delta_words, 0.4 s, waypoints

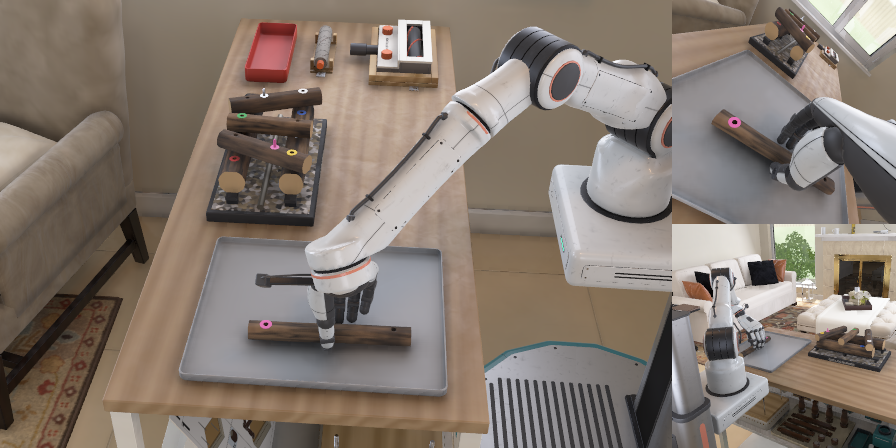R 4 1041 1094, 1 100 0, 4 0 100, 39, tips 22 36 176, 30 96 178, 5 97 178, -18 98 172, -39 100 155. Base. Camera 1072, 1 60 80, 100 -2 0

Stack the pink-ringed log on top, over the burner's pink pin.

R down 4 near 1 open 1t500500500i500498500m500499499r500500500l500500500 B500500500
